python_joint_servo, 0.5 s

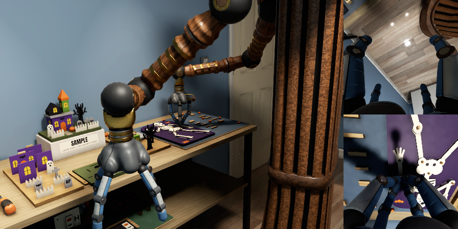R joints 65 58 -102 99 56 -85 7, 620 -329 53, 1 0 -100, 84 54 1, 5, tips 0 -12 179, 13 0 179, 0 12 179, -12 0 179. L joints -2 51 105 127 -50 -102 -35, 216 619 127, 0 0 -100, 0 -100 0, 195, tips 0 110 179, 110 0 179, 0 -110 179, -110 0 179. Torso joints 481. Base. Camera -286 1164 559, 52 -81 -26, -85 -53 -4
right.servo_j([1.128, 1.016, -1.778, 1.734, 0.982, -1.476, 0.126])
right.gripper.move(0.005)
right.move_thumb(0.000, -0.012, 0.179)
right.move_index(0.013, 0.000, 0.179)
right.move_middle(0.000, 0.012, 0.179)
right.move_ring(-0.012, 0.000, 0.179)
left.servo_j([-0.043, 0.897, 1.839, 2.210, -0.879, -1.779, -0.616])
left.gripper.move(0.195)
left.move_thumb(0.000, 0.110, 0.179)
left.move_index(0.110, 0.000, 0.179)
left.move_middle(0.000, -0.110, 0.179)
left.move_ring(-0.110, 0.000, 0.179)
torso.move(0.481)
base.move(0.000, 0.000, 0.000)

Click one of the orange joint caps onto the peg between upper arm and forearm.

right.servo_j([1.123, 1.005, -1.784, 1.711, 0.975, -1.465, 0.116])
right.gripper.move(0.000)
right.move_thumb(0.000, -0.007, 0.177)
right.move_index(0.007, 0.000, 0.176)
right.move_middle(0.000, 0.006, 0.176)
right.move_ring(-0.006, 0.000, 0.176)
left.servo_j([-0.048, 0.899, 1.837, 2.211, -0.883, -1.778, -0.612])
torso.move(0.479)
